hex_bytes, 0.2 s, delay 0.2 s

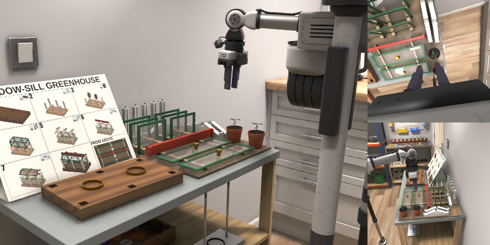R 166 227 1424, -4 100 4, 68 0 74, 31. Base. Camera 446, 0 25 97, 100 -1 0

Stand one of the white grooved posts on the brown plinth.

9D366187D7F9836800B7D800800800
